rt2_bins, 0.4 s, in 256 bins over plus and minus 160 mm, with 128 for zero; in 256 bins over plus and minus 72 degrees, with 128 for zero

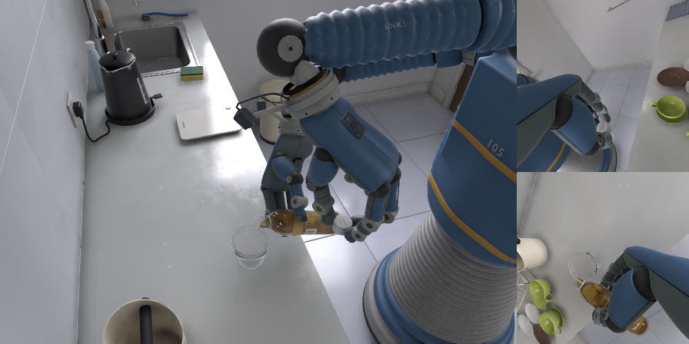R 723 30 970, 5 97 -25, 34 -25 -91, 44, tips 26 41 197, 36 111 199, 7 109 199, -22 108 193. L 705 204 1164, 1 0 -100, 70 -71 0, 21, tips 26 -50 197, 41 -97 199, 10 -95 199, -19 -69 90. Camera 972 590 1702, -20 -70 -69, -96 28 0

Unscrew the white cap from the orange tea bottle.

0 128 128 130 128 134 128 208 128 128 128 128 128 128 128 128 128 128 128 128 128 128 128 128 128 128 246 128 128 128 128 128 128 128 128 128 128 128 128
